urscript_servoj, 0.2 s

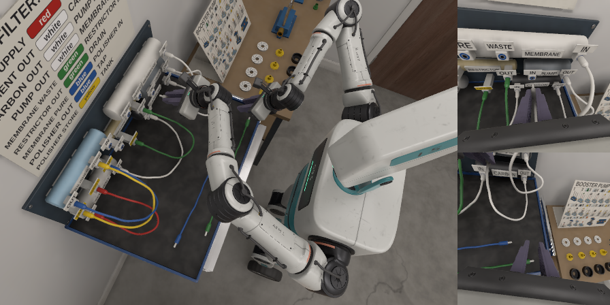R joints 130 49 -119 141 77 -83 -78, 409 -231 91, 50 -20 -84, -24 -97 9, 24. L joints 113 -7 -110 66 76 -58 -91, 650 -119 145, 71 -14 -69, 1 -98 21, 12. Torso joints 391. Base. Camera 343 349 1030, 5 -38 -92, -93 -36 10
servoj([2.2766, 0.8482, -2.0753, 2.4554, 1.3499, -1.4533, -1.3664]) # right
rq_move(206) # right
servoj([1.9711, -0.1271, -1.9261, 1.1599, 1.3299, -1.0136, -1.5877]) # left
rq_move(230) # left
set_torso([0.391])
set_base([0.000, 0.000, 0.0000])

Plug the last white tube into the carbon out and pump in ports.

servoj([2.2760, 0.8483, -2.0754, 2.4542, 1.3507, -1.4523, -1.3685]) # right
servoj([1.9631, -0.1323, -1.9245, 1.1363, 1.3336, -1.0102, -1.6058]) # left
rq_move(255) # left
set_base([0.000, 0.000, 0.0002])
